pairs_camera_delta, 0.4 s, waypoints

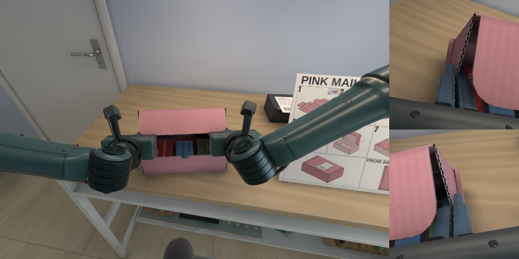R 85 8 512, -7 -23 97, 100 -6 6, 2. L -147 19 501, -4 -22 97, 100 -2 4, 2. Base. Head -4 40. Camera 457, 0 -77 -64

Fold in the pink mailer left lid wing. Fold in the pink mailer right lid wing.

R: position x=+0 y=+1 z=+1 rotation rx=+0.5 ry=+0.0 rz=+0.1 grip=+16 | L: position x=+1 y=-1 z=-1 rotation rx=+0.1 ry=+0.3 rz=+0.0 grip=-2 | base forward=+0 left=+0 turn_left=+0.0
